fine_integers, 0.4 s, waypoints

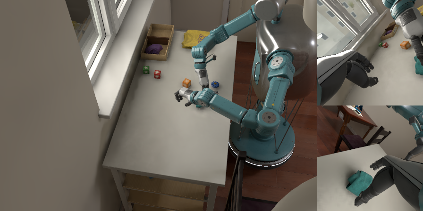R 434 147 82, -1 2 -100, -16 99 2, 96, tips 15 -12 123, 21 103 125, 4 107 125. L 540 296 161, 20 -17 -97, -74 62 -26, 27, tips 15 -26 124, 21 -68 125, 4 -68 125. Base. Camera 496 1369 1423, 10 -63 -77, -99 -9 -6
43445,14743,8174,2503,-31258,-357,9600,1504,-1241,12290,2078,10327,12502,387,10658,12505,54000,29635,16087,-12664,27333,-3624,2668,1516,-2613,12400,2140,-6788,12488,433,-6773,12480,0,0,0

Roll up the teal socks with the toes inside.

43442,15250,8174,2679,-31241,-425,9600,1506,-1256,12355,2084,10592,12398,395,10663,12588,54011,29596,16105,-12660,27332,-3626,2707,1495,-2573,12407,2142,-6781,12490,436,-6765,12484,0,2,0
